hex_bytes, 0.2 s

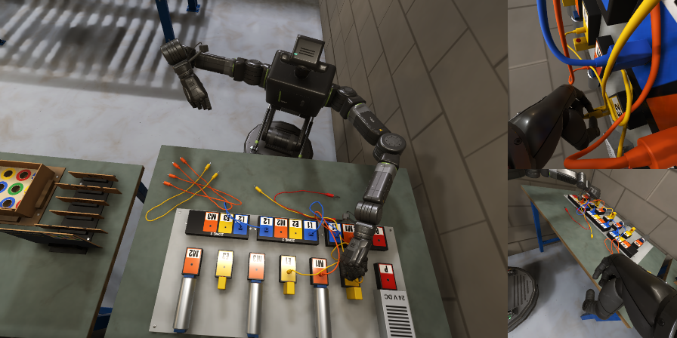R -131 757 697, 23 97 12, 45 1 -90, 12, tips 17 28 106, 17 66 108, 7 44 74, -10 40 66, -21 39 59. L 410 844 58, 37 50 -79, 90 4 44, 1, tips 17 -35 106, 18 -57 109, 7 -45 63, -10 -43 56, -22 -42 51. Base. Camera 1742, 7 88 47, 100 -8 0

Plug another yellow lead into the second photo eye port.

800800800800800800DF780080080080080080080080080080080080080080080081180B8098258297BDFFF800800800800800800800800800800800800800800800800800800
